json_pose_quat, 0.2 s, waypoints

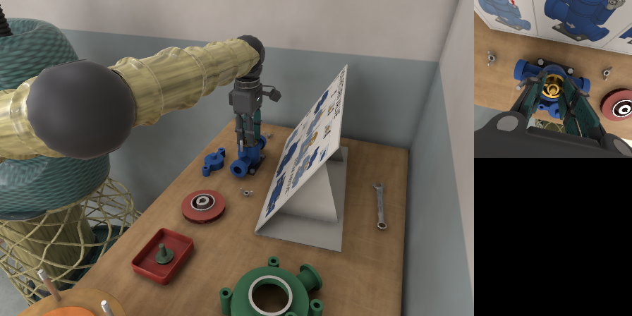R 641 93 99, 0 0 -100, -21 -98 0, 32. Camera 798 -665 569, -20 79 -58, 97 22 -4
{"arm": {"position": [0.641, 0.093, 0.099], "rotation": [0.002, -0.994, 0.105, 0.000], "gripper": 0.032}}

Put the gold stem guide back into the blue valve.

{"arm": {"rotation": [0.002, -0.994, 0.105, -0.001], "gripper": 0.034}}
